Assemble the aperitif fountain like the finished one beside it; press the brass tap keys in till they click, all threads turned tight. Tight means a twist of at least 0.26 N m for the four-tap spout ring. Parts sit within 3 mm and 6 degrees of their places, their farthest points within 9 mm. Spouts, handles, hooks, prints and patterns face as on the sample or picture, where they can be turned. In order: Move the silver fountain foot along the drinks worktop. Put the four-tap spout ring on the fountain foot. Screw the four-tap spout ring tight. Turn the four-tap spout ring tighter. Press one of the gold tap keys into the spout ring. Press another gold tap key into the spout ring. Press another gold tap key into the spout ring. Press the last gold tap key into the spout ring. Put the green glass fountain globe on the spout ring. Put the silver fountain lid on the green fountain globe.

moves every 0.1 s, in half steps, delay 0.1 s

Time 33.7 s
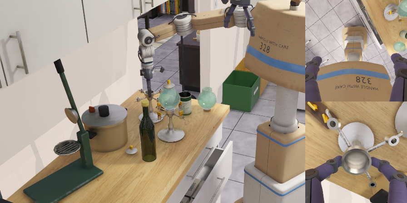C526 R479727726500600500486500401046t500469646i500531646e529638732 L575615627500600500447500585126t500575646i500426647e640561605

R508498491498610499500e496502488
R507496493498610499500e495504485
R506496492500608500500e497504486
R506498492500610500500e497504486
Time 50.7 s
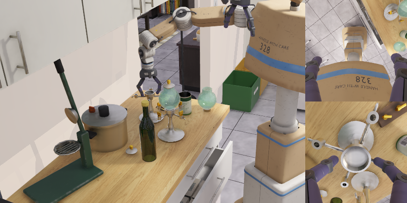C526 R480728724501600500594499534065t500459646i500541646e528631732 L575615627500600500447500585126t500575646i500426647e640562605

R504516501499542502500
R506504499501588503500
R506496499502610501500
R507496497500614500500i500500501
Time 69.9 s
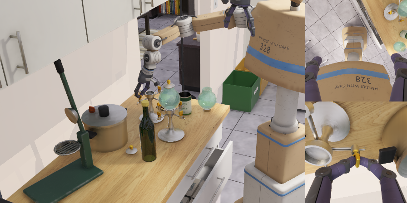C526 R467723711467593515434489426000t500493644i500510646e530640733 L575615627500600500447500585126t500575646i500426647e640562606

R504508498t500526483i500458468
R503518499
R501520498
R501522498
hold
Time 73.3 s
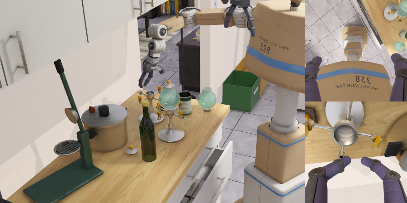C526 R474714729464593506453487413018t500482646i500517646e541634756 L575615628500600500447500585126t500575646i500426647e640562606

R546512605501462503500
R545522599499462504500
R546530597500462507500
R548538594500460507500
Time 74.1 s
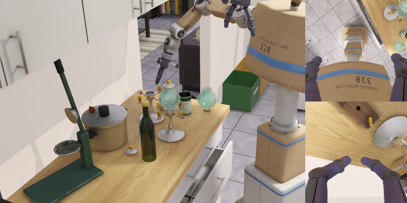C526 R492733764459590485507487401018t500482646i500517646e560627774 L575615627500600500447500585126t500575646i500426647e640562605

R543584457503466514500
R533572443504468512500
R523552448501476510500
R514532464500484507500
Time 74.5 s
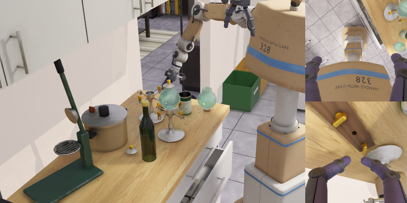C526 R499748755456587477530490405018t500482646i500517646e556636771 L575615627500600500447500585126t500575646i500426647e640562605

R509512482
hold
hold
hold
hold
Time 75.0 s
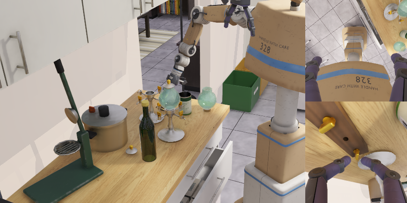C526 R500750753455586476533491406018t500482646i500517646e555638770 L575615627500600500447500585126t500575646i500426647e640562606

hold
R499496497
hold
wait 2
R491508492
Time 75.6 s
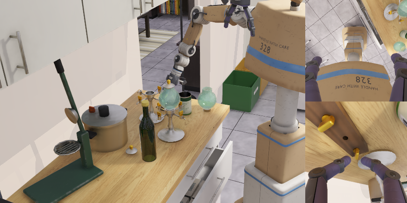C526 R499750753455586476533491406018t500482646i500517646e555638770 L575615627500600500447500585126t500575646i500426647e640562606

R481520485
R486524488
R498520496t500504500i500496500
R503510499
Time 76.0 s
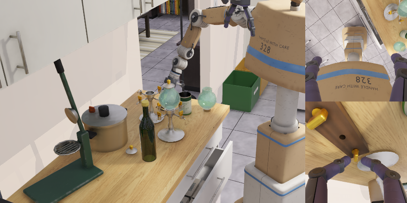C526 R496755751455586476533491406018t500482646i500516646e553643767 L575615627500600500447500585126t500575646i500426647e640562606

R503502499t500504500
Rt500504500i500496500
Rt500504500i500496500
Rt500504500
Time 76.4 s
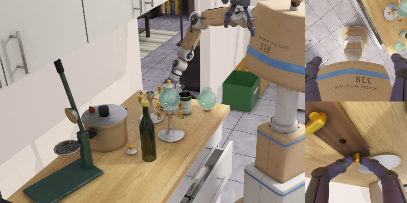C526 R496756751455586476533491406008t500488646i500512646e553644766 L575615627500600500447500585126t500575646i500426647e640562606

Rt500502500i500499500
R503494499t500510495i500484492
R504480498t500521488i500468481
R504466501t500529481i500459469
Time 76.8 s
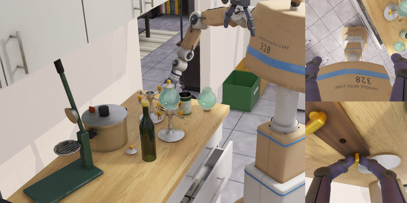C526 R496756751455586476533491406003t500490645i500510646e553643767 L575615627500600500447500585126t500575646i500426647e640562606

R504458505i500460471
R503458517500498500500
R492458538500490500500
R478456555500482500500t500527483i500460470
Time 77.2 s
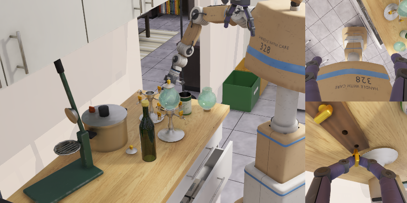C526 R496748753456586476534491406001t500492644i500509645e555637770 L575615627500600500447500585126t500575646i500426647e640562606

R447448547500476500500
R421438522500474500500
R411426494500472500500
R418418472500470500500
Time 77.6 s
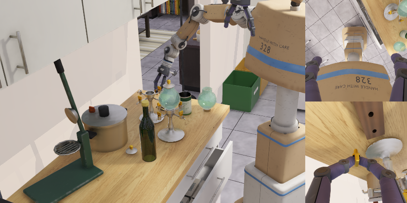C526 R484738761460586468549491414001t500492644i500509645e552637767 L575615628500600500447500585126t500575646i500426647e640562606

R429414451500470500500
R444414436500470500500
R462426427502472501500
R474440420502476501500
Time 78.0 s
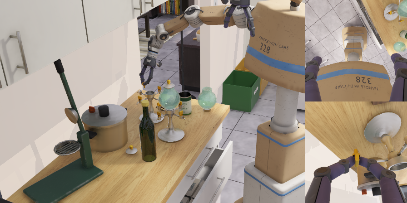C526 R469721750468586460567490426001t500492644i500509645e542635758 L575615627500600500447500585126t500575646i500426647e640562605

R488476435500484500500
R498506456501490498500
R503514478
R506504492
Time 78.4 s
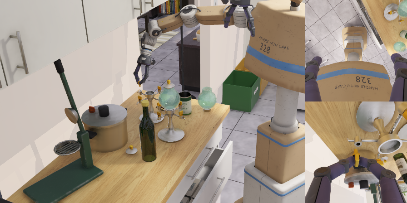C526 R466718738473586457575491434001t500492644i500509645e538635753 L575615627500600500447500585126t500575646i500426647e640562606

R507498497
hold
R507498497
R508506496
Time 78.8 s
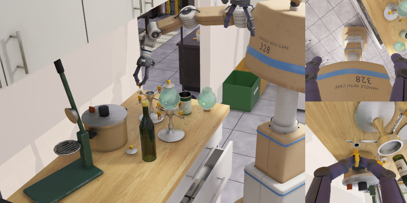C526 R466719738473586457575491434001t500492644i500509645e538635753 L575615627500600500447500585126t500575646i500426647e640562606

R511516495499502502500
R509520497
R508514498
R507504497500500500500
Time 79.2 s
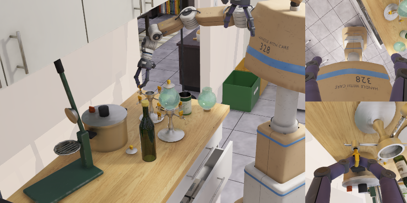C526 R467723738472586457574491433001t500492644i500509645e539637753 L575615627500600500447500585126t500575646i500426647e640562606

hold
hold
R506508499
R507518497
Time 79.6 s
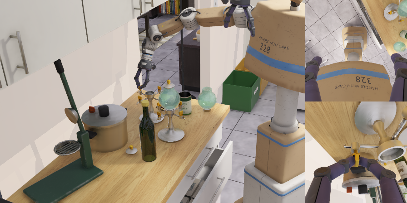C526 R467723737472586457574491433001t500492644i500509645e539638753 L575615627500600500447500585126t500575646i500426647e640562606

R505522496
R505522496
hold
hold
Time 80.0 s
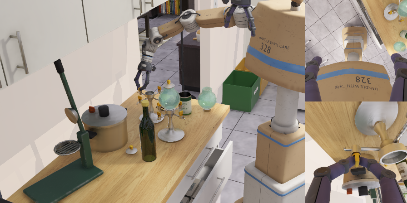C526 R466726737472586457574491433000t500492644i500509645e538640750 L575615627500600500447500585126t500575646i500426647e640562606

R508502498
R509492501
R507490500
hold
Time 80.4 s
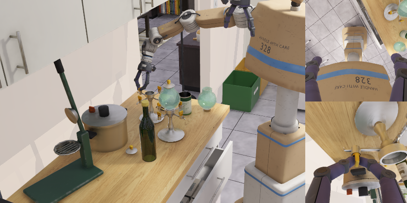C526 R467725737472586457574491434000t500492644i500509645e538639751 L574615627501600500447500585126t500575646i500426647e640562606

hold
hold
R507494500t500521488i500468480
Rt500508497i500488495
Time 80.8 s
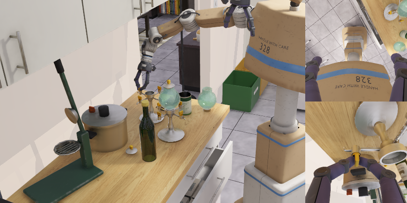C526 R467725737472586457574491433001t500492644i500509645e538639752 L575615627500600500447500585126t500575646i500426647e640562606

Rt500499500i500501500
Rt500497500i500503500
Rt500496499i500504499
R507496497
Ri500502500
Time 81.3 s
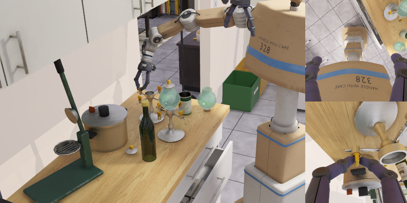C526 R467725738472586457574491433009t500488644i500513645e538639752 L575615627500600500447500585126t500575646i500426647e640562606

Rt500498501i500502501
Rt500497501i500502501
Rt500497502i500502501
R507496497t500497501i500502501
R509496497
hold
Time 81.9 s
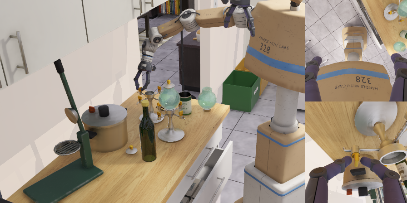C526 R467725737472586457574491433017t500483646i500516646e539639752 L575615627500600500447500585126t500575646i500426647e640562606

hold
hold
R514464504500510493500
R527438513500522486500
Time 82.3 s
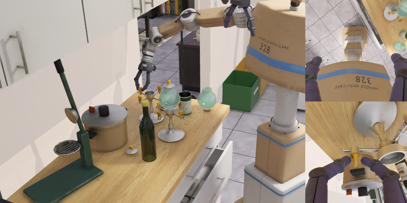C526 R468725737473586458574490433018t500483646i500517647e539637754 L575615627500600500447500585126t500575646i500426647e640562606

R557452533499540476500
R585482549499556468500
R596504558500564464500
R596516561500564464500
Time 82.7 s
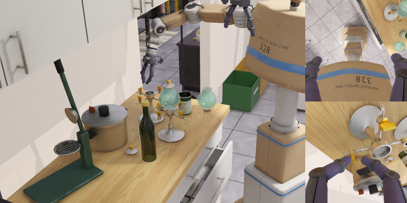C526 R480718746476591466545480413018t500483646i500517647e550630767 L575615627500600500447500585126t500575646i500426647e640562606

R593526559502566468500
R591532555504568469500
R586546552504570472500
R577560546505568474500
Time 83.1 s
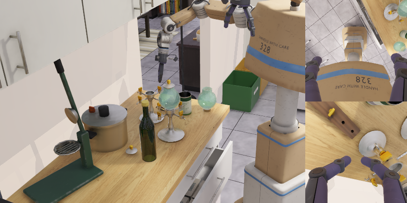C526 R498724759484596478494476403018t500483646i500517647e558628773 L575615627500600500447500585126t500575646i500426647e640562605

R561576538508568477500
R544586527509566479500
R526578512507550486500
R512560503506534492500
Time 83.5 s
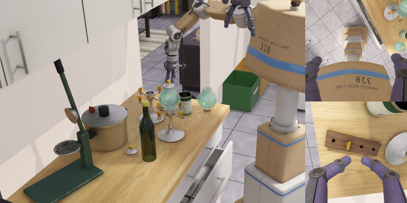C526 R509741767492599489447486416018t500483646i500517647e554633770 L575615627500600500447500585126t500575646i500426647e640562606

R506532499505518496500e474518478
hold
hold
hold
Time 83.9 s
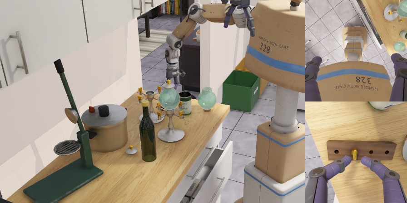C526 R510748767494599492438490423018t500483646i500517647e552634768 L575615627500600500447500585126t500575646i500426647e640562605

hold
hold
R500496500
R500496500
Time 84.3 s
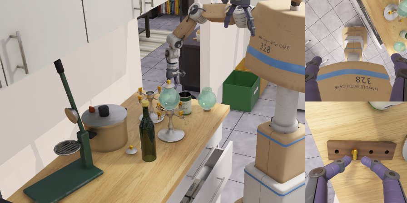C526 R510748767494599492438490422018t500483646i500517647e551635768 L575615627500600500447500585126t500575646i500426647e640562606

R500496500
hold
hold
hold
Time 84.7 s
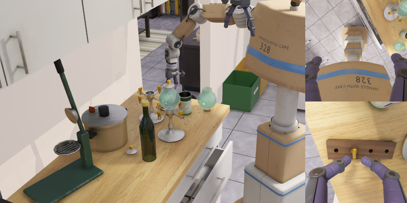C526 R509748767494599492438490422018t500483646i500517647e551635767 L575615627500600500447500585126t500575646i500426647e640562606

R506518499
R508536498500498500500
R508534498
R506522499t500505500i500495500
